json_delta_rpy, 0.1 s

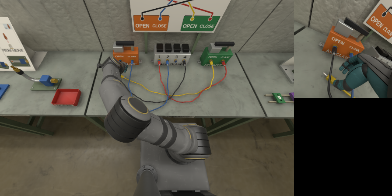R 479 314 55, 9 19 -98, 90 -44 0, 29, tips 13 19 105, 18 60 105, 3 60 105. Base. Head 0 62. Camera 4 160 617, 47 0 -88, 0 -100 0

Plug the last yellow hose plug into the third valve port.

{"arm": {"position": {"x": 1.1, "y": 2.4, "z": -9.1}, "grip": 0.36}}
